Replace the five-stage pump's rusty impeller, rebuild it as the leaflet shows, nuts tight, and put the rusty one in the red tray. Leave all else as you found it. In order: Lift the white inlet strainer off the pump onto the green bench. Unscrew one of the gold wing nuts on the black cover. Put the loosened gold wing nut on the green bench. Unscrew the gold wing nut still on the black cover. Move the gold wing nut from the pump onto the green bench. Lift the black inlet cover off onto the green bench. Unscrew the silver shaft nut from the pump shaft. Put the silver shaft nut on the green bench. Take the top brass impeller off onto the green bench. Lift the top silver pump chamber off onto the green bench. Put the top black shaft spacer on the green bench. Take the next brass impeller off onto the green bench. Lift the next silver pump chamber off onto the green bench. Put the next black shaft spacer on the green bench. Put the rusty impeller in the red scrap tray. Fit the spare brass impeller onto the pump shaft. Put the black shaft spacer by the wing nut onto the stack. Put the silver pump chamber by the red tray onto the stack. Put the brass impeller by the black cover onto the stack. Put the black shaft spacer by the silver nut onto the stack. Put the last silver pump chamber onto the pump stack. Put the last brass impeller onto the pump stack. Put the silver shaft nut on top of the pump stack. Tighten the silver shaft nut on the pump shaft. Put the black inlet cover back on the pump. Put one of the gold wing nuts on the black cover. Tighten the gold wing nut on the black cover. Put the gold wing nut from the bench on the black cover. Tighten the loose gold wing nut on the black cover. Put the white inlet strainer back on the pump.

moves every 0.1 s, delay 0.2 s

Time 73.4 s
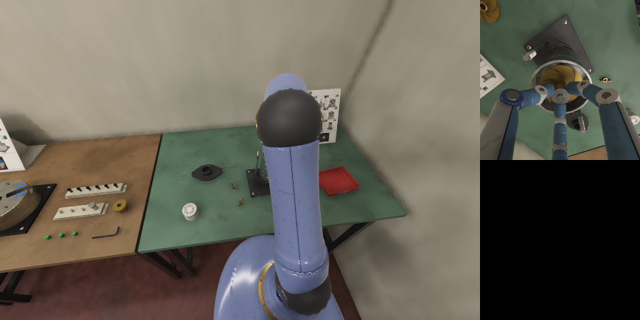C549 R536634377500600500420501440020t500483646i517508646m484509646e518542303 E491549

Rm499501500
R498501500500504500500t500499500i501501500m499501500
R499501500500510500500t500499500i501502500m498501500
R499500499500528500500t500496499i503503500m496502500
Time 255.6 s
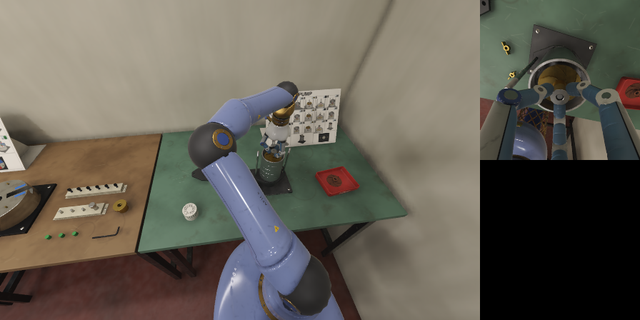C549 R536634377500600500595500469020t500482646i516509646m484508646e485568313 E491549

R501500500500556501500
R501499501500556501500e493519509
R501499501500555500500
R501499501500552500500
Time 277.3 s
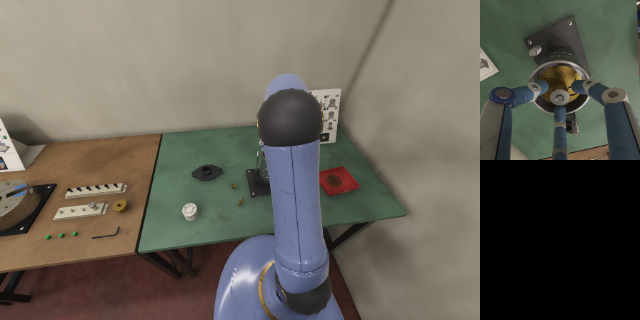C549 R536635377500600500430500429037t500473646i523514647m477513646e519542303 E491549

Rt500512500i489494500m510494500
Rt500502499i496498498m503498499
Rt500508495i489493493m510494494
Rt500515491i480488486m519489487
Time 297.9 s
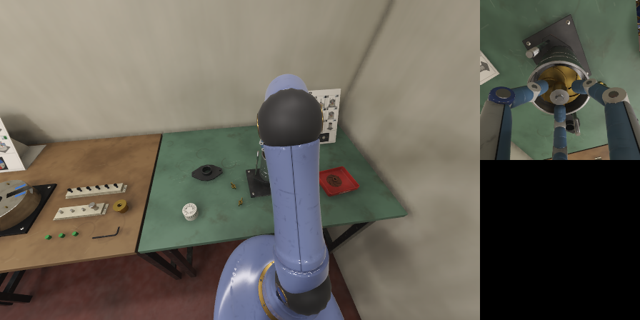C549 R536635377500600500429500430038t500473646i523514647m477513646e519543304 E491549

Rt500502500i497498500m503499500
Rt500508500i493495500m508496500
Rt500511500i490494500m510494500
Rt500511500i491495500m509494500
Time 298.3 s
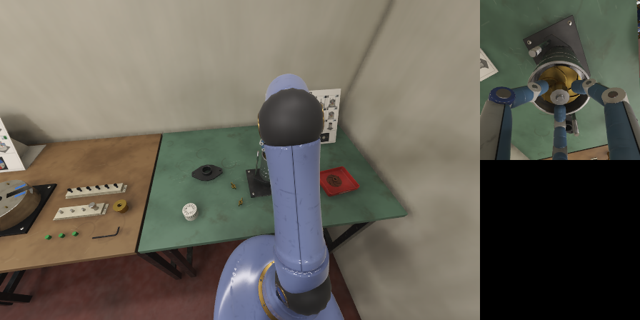C549 R536635377500600500430500429035t500474646i522513647m478513647e519543303 E491549

Rt500502499i496498498m504498498
Rt500508495i487492492m513493492
Rt500516490i479487485m521488485
Rt500518490i477487484m522487485
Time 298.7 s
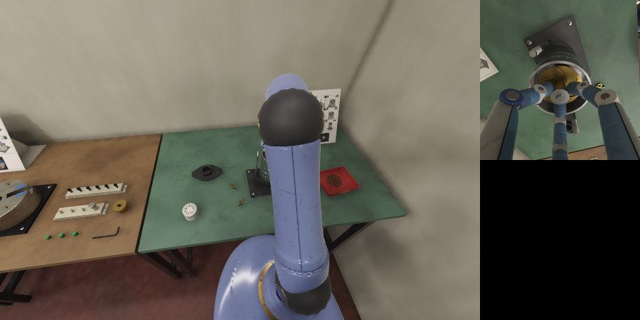C549 R536635377500600500430500429023t500480647i517510647m483510647e519542303 E491549

R500499500501502500500t500517491i478487485
R500498500500509500500i478487486e494501499
R500498500500517500500
R500498500500521500500
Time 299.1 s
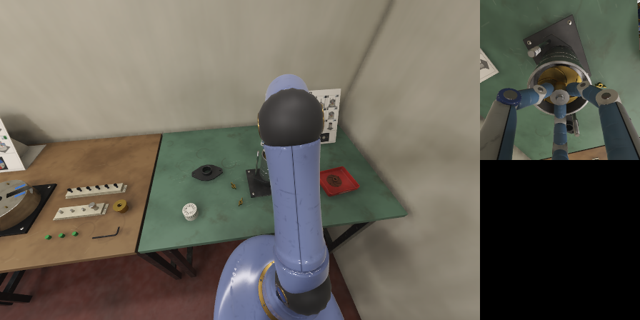C549 R536636377500600500428500431020t500481646i516509646m485509646e519542303 E491549

R500498500500522500500m519486487
R500498500500522500500i476491486m518484487
R500498500500522500500
R500498500500522500500i474494485m516481487
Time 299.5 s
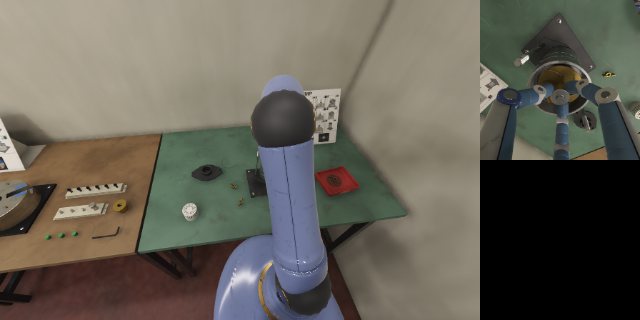C549 R536636377500600500411500455020t500481645i518505646m487512645e516543304 E491549

R500498500500522500500m514480488
R500498500500522500500i472497486m513478488
R500498500500521500500i473499487m512476487e493502501
R500498501500516500500i473501487m512474486
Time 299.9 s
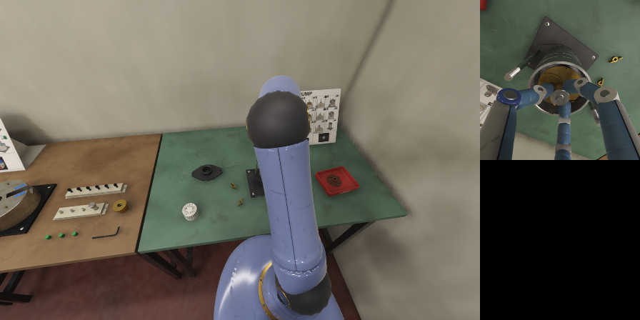C549 R536636377500600500401500484020t500482645i518502645m489515645e515544304 E491549

R500498501500511500500i473503487m512473486
R500498501500508500500i472504487m512472486
R500498501500507500500i472505487m511471485
R500498501500507500500
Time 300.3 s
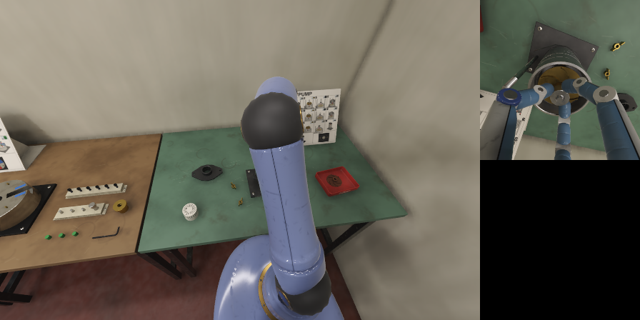C549 R536636377500600500400500506020t500481645i517503645m488514645e513544304 E491549

R501499502500508500500
R501499502501508500500t501518491i475502488m512471485
R502499502501508500500t501518491i481494490
R502499500500508500500t501519491i496487496m511474486
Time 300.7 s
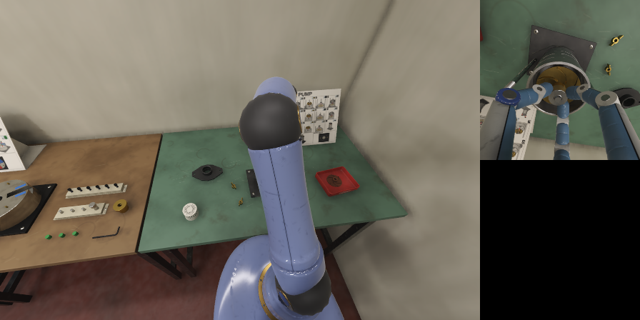C549 R536635377500600500401500516020t500479646i503516641m487511645e512545304 E491549

R501499499499507500500t501520489i507484501m517486488
R498500498500507500500t500517492i501482498m517507496
R499501498500508500500
R499501497499513500500
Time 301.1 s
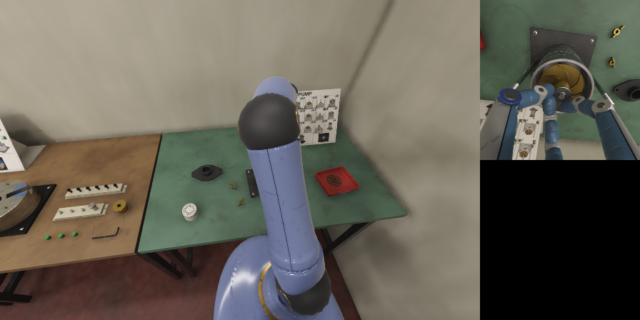C549 R536635378500600501404500527015t500483645i494514637m491489637e512545304 E491549

R498502497499518500500t500519491i498481495m515506496e492504502
R496502496499521501500
R495502496499522501500t500518491i500489498m516503495
R494502498499522501500i498491497m517503493
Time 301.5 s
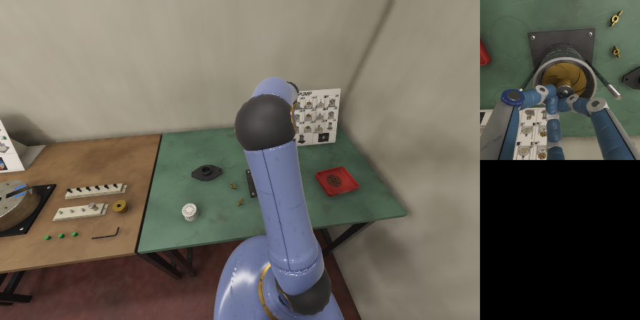C549 R537635378501600501411500545007t500486645i493505636m493491639e510546305 E491549

R494503499500521500500t500518491
R494503498500521500500i497491497
R494503498499521501500t500518491i498491498m516503494e490505502
R493503499499522501500t500516491i500492498m515504494e490506503
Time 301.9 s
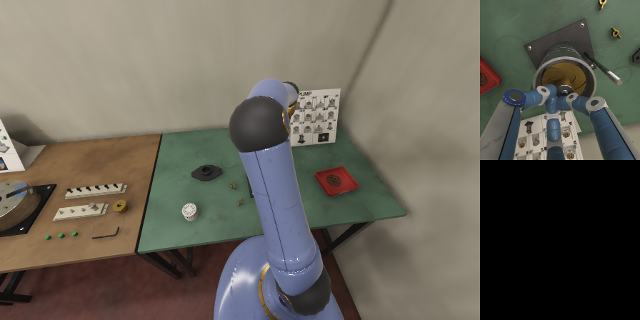C549 R537635378501600501429500571006t500486646i493504637m493492640e507546305 E491549

R494503500500522501500t500515492i502493500m514505496e491506502
R494503500500521501500t500512494i505494502m510507499
R493503500499521501500t500510495i506495503m508508500
R493504500499522501500t500509496i508496504m507508501
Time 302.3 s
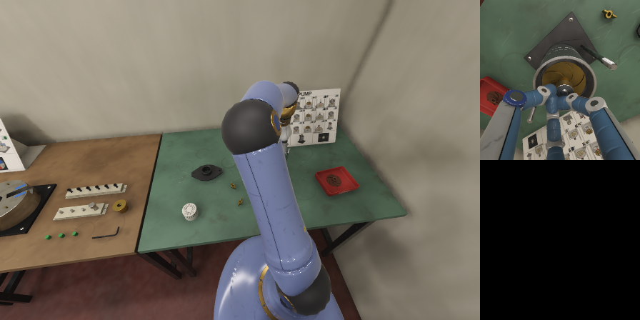C549 R537634377501600501455500589006t500486647i493505637m492492640e504548306 E491549

R493504500500522501500t500508497i509497505m505509502
R492504500500521501500t500507497i510497505m503510502
R492504501500521501500t500506497i511498506m502511502
R493505502499521501500t500505497i512498506m502510502e489508504
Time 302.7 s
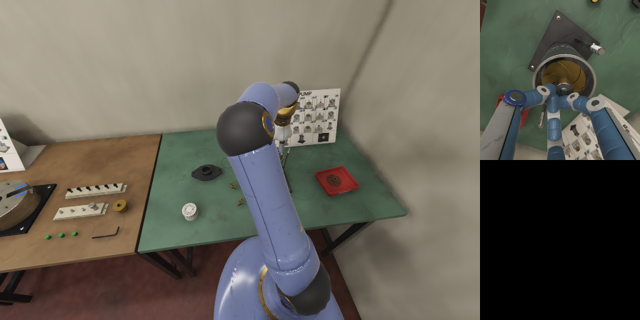C549 R537634377501600501485500599006t500485647i495506638m492493642e502550306 E491549

R494505502500522501500t500505498i513499507m502510502e489508505
R494505502500522501500e491507504
R495505502500521501500t500510496i508497504m508506499e492507503
R495505503500521501500t500514494i503494502m513502496
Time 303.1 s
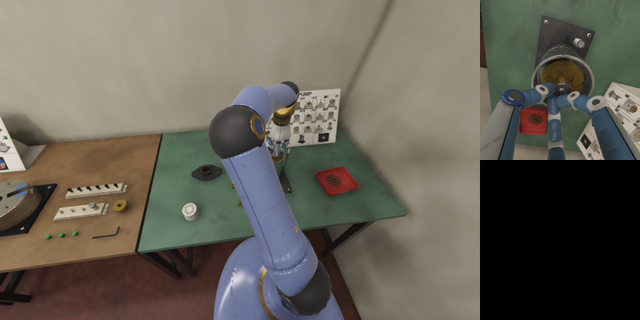C549 R537634377501600500516499599008t500483648i496505639m488497644e499552307 E491549

R495506503500521501500t500514493i502493501m514501495
R495506503500522501500t500515493
R495506504500522501500t500513494i502495501m512502496
R494506504500522501500t500512495i503495502m510503497
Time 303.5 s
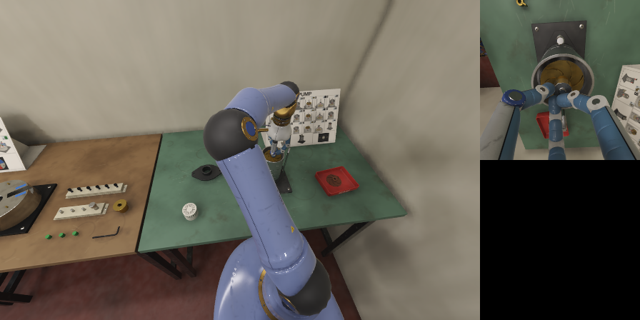C549 R537634377501600500545500589006t500483648i498505639m490497644e496554308 E491549

R495506504500521501500i504495502m509502497e491510505
R495506505500521501500t500511495i505495502m509502497
R495506505500522500500t500510496i506495503m508502498
R495506505501522501500m507502498
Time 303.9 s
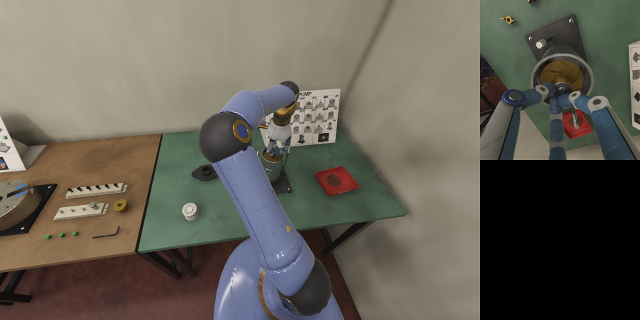C549 R537634377500600500570500571007t500483648i498507640m490499645e493556309 E491549

R496507506501522501500t500511495i504494502m508501497
R497507505500522501500t500510496i506494503m507501498
R497507505500522500500m507500497
R497507505501522500500e491511505
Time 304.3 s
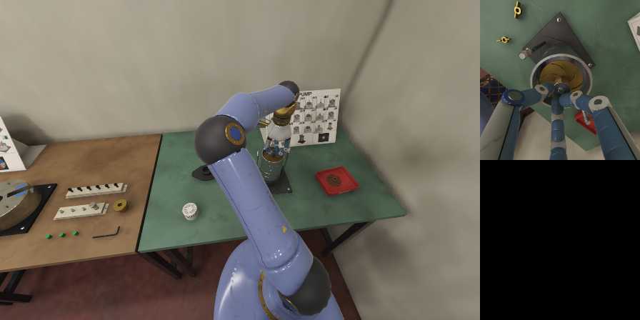C549 R536633377500600500589500546009t500482648i499509641m489502646e491559310 E491549

R498508505501522500500e491512505
R499508505500522501500e493511506
R499508505500522501500
R499508505500522500500
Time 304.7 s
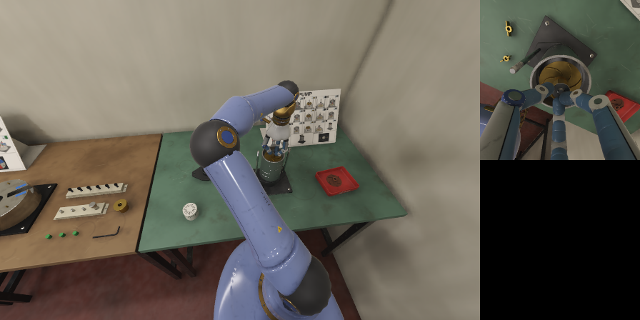C549 R536633377500600500599500512009t500482648i501508642m489505646e488563312 E491549

R500509504500522500500
R500509504501522500500
R500509504501522500500i503494500
R500509504500522500500t500506497i501493499m508495496e493513505
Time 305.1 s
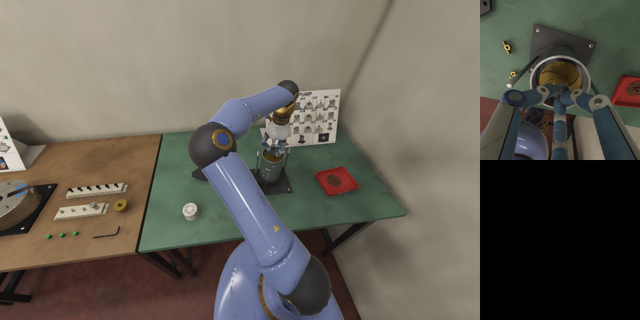C549 R536633377500600500599500484006t500487646i501508643m489506646e487565313 E491549

R500509504500522500500t500507497i499493498m509493495
R501509504500522499500t500508497i498492498m510492495
R501509504500522499500t500509496i497491497m511492494
R501509504500522500500t500510496i495491496m511491493
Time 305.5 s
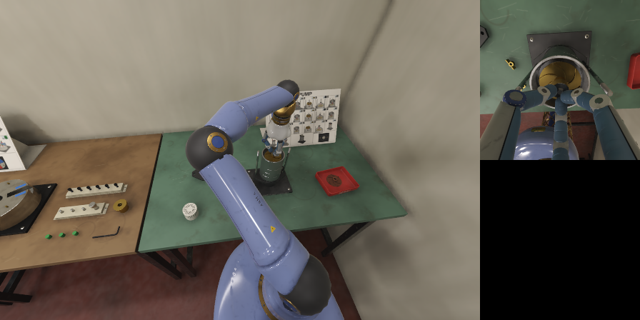C549 R536633377499600500589501455007t500487646i503508643m490508646e485567314 E491549

R501510504500522500500t500511495i494490495m512490492
R501510504500522500500i493490494m513488491e494514506
R502510504500522499500t500512494i492489493m514487490
R502510504499522499500t500513494i490488493m515487490
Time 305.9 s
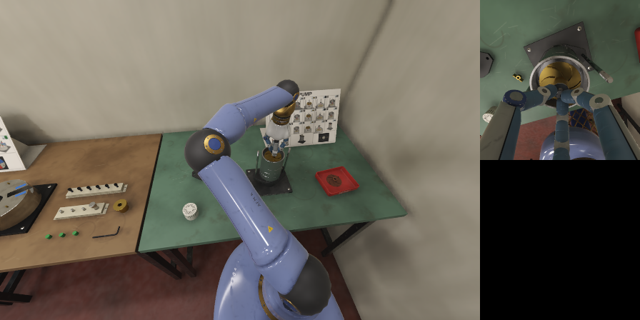C549 R535633377499600501571501429008t500487646i504508644m491510646e484570315 E491549

R502510503499522500500i489488492m515485489
R502510503500522500500t500515493i488487491m516484488
R502510503500522499500t500515492i487487490m517483487
R502510503499522499500t500516492i486487489m517482486e495514506
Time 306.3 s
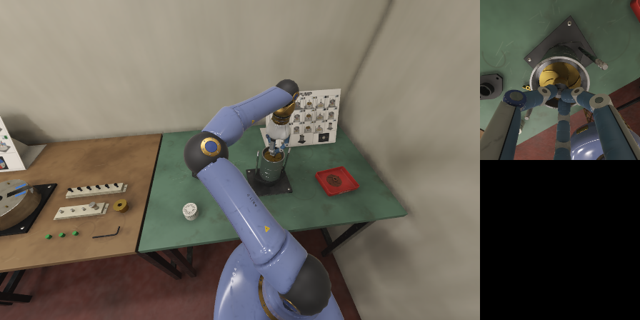C549 R535633377499600500546501411008t500487646i504508644m492512646e482573316 E491549

R502510503499522500500e496514507
R502510503499523500500
R502510502500521500500
R502510502499513500500i487488490m514480488
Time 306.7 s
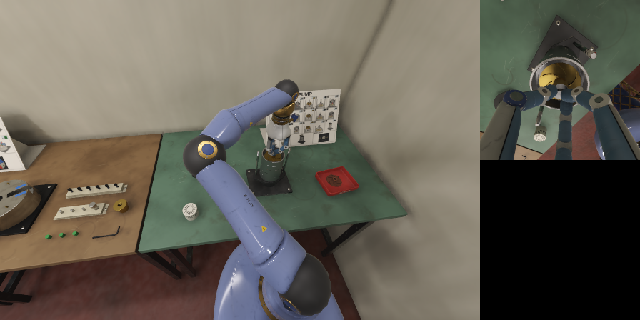C549 R535633377500600501517501401009t500487646i505507644m495515646e481576317 E491549

hold
Rt500514493i487489491
Ri488489491m512480489
R502510502499502500500t500513494i489489492m511480490
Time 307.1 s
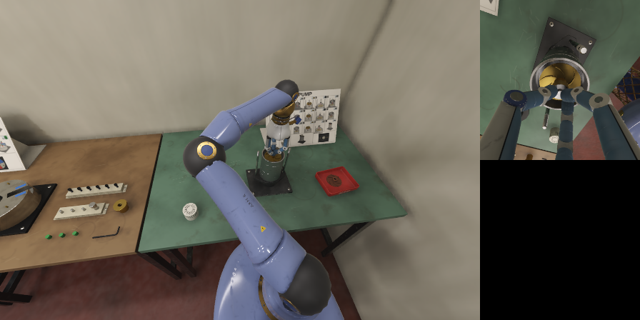C549 R535633377500600501501501400009t500487646i505507644m496516645e480578317 E491549

R502510502499510500500i489490492
R502510502499516500500
R502510502499512500500
Rt500512494i490491493m508481491
Rt500511495i491491494m507481492
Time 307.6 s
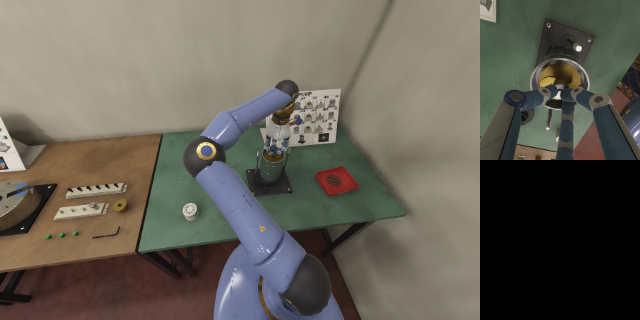C549 R536633377500600501487501401009t500487646i505506644m497516645e480578318 E491549

hold
R501509502t500510496i492492495m509486493
R502505502499499500500t500503498i499496498m502489496
R502501502499497500500t500491500i512503501m490497499
R501499501499495500500t500484501i519508503m482502501e501501501
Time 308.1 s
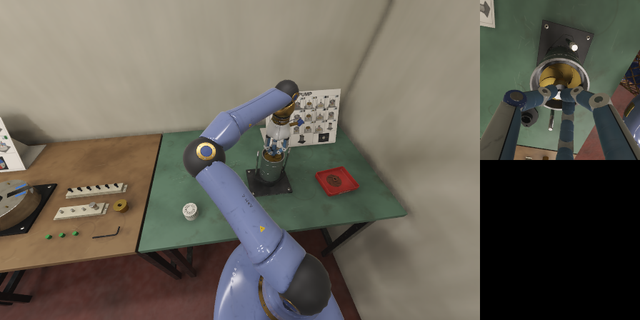C549 R535633377500600501486501401009t500488646i505506644m497517645e480578318 E491549

R501497501500493500500t500484502i520510504m481502502
R500497500500491499500t500491501i512506502m483499501
R500498500500490500500m492498500
R500500500500486500500
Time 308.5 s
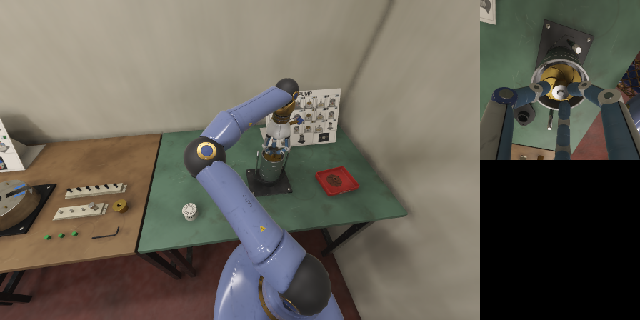C549 R536632377500600500492500400033t500474646i520512646m483517646e480578317 E491549

R501500500500478500500m500499500
R500501499500464499500e503491497
R500501499500452499500
R500502500499446499500
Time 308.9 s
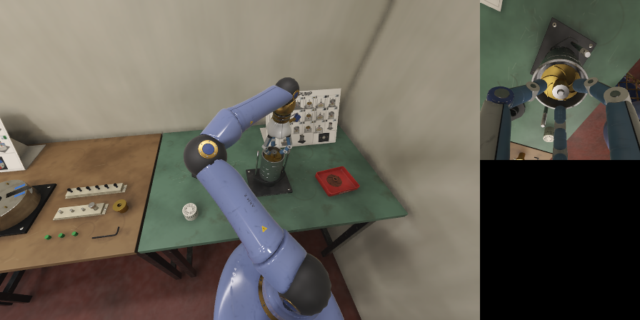C549 R536631377500600500514500401042t500471647i525514647m475515646e481575316 E491549

R500501500500445499500e508483494
R500501500500445500500
R500501500500445500500
R500502500500446500500e511484493
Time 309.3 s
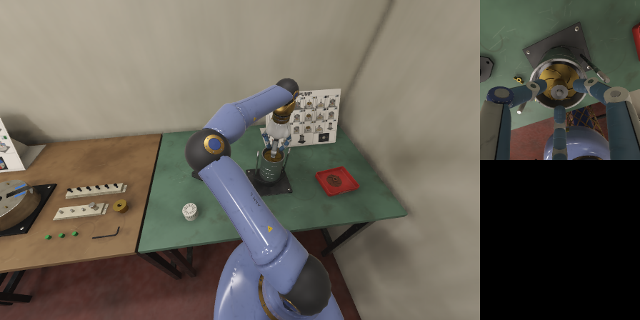C549 R536632377500600500583500444042t500471647i525514647m475514646e485568313 E491549

R500502500500446499500
R500501500500445499500
R501501499500445500500e513484494
R501501499500445500500
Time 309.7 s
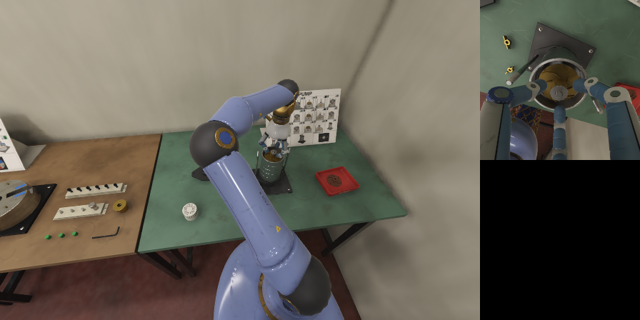C549 R536633377500600500598500520042t500471647i525514647m475514646e490560310 E491549

R500501500500445499500
R499501500500445499500e516486494
R500501500500445500500
R500502500500445500500
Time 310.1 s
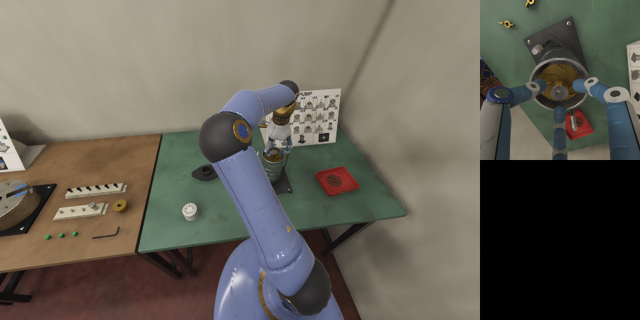C549 R536633377500600500554500584042t500471647i525514647m475514646e496554307 E491549

R500501500500445500500e516489496
R499501500500445500500
R500501500500445499500
R500501499500445499500e515491497
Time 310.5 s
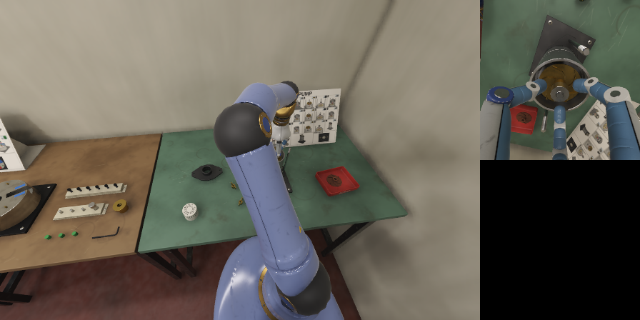C549 R536634377500600500487500599042t500471647i525514647m475514646e502550306 E491549

R500501500500445500500
R499502500500445500500
R500502500500445499500
R500501499500445499500e512496498
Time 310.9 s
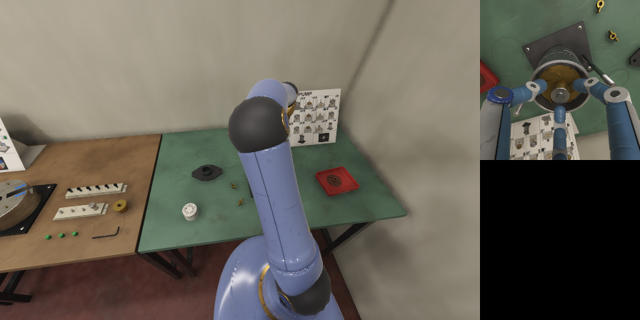C549 R536635377500600500420500559042t500471647i525514647m475514646e509546305 E491549

R500501500500451500500
R500500500500470500500
R500500500500489500500
R500500500
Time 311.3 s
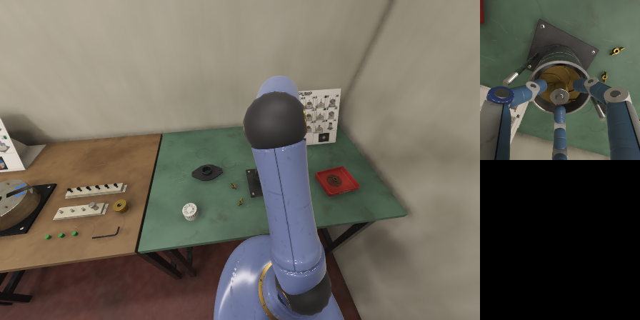C549 R536635377500600500402500481042t500471647i525514647m475514646e515544304 E491549

R500500500
Rt500503500i497499500m502499500
Rt500509500i492496500m507496500
Rt500512500i490494500m510495500
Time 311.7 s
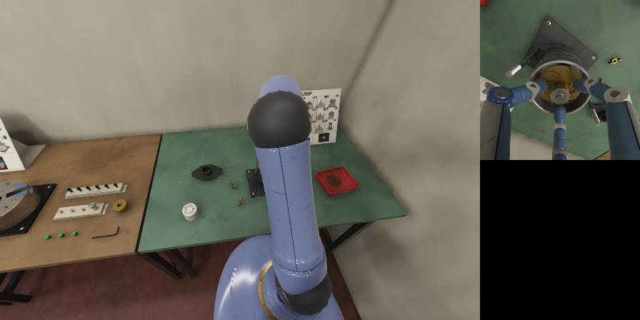C549 R536635377500600500403500477042t500471647i525514647m475514646e515544304 E491549

Rt500512500i489494500m510495500
Rt500503500i495497500m509495500
Rt500502499i498499499m501500500
Rt500515492i483489489m515491490
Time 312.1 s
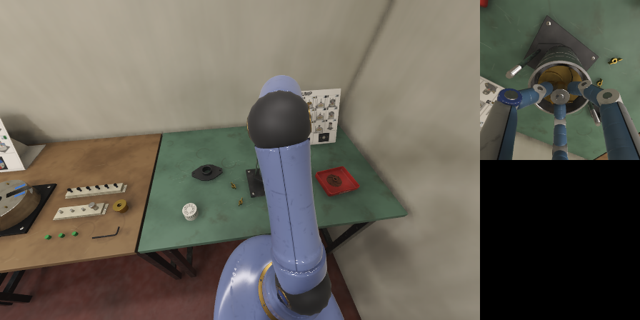C549 R536635377500600500403500477024t500481647i517510647m483510647e515544304 E491549

Rt500526486i470483479m527484480
Ri472484480
Rt500523487m525485482
hold
Ri473483481
hold
